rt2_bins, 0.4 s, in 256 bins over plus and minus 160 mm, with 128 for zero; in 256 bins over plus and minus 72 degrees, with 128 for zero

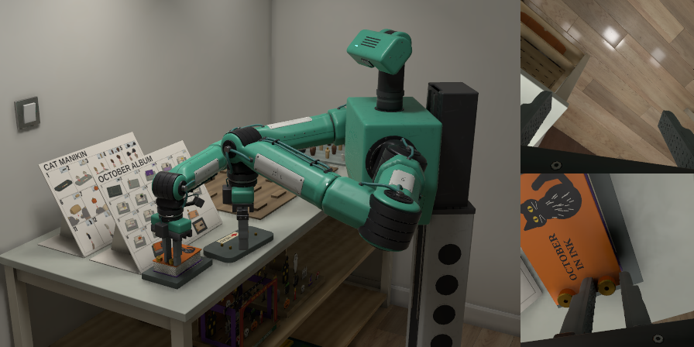R 649 153 68, 0 1 -100, -76 65 0, 25. L 457 407 251, 0 0 -100, 0 100 0, 110. Base. Camera 453 1839 876, -2 -95 -32, -100 2 0

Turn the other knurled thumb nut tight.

0 128 128 128 128 128 76 218 128 128 128 128 128 128 0 128 128 128
